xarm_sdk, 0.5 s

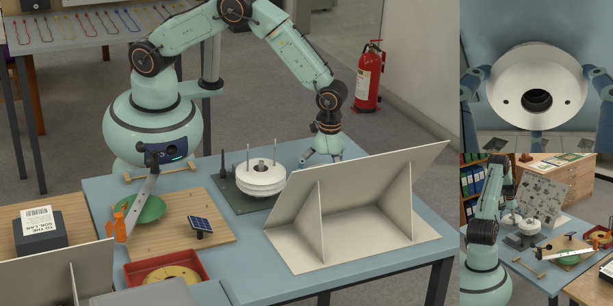R 431 365 39, 1 0 -100, 49 87 1, 131, tips 0 -73 146, 64 37 146, -63 37 146. Base. Camera 1753 -447 979, -81 32 -49, 37 93 0
arm.set_servo_cartesian([431.0, 365.0, 39.5, 179.7, 0.4, 150.5])
arm.set_gripper_position(782)
arm.move_thumb(0.0, -72.6, 145.9)
arm.move_index(64.1, 37.1, 146.2)
arm.move_middle(-63.3, 36.9, 146.1)
base.move(0.0, 0.0, 0.0)

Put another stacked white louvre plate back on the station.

arm.set_servo_cartesian([431.0, 365.0, 49.6, 179.7, 0.4, 150.5])
arm.set_gripper_position(694)
arm.move_thumb(0.0, -70.2, 147.9)
arm.move_index(57.7, 33.5, 148.2)
arm.move_middle(-57.1, 33.3, 148.1)
base.move(-0.1, 0.0, 0.0)
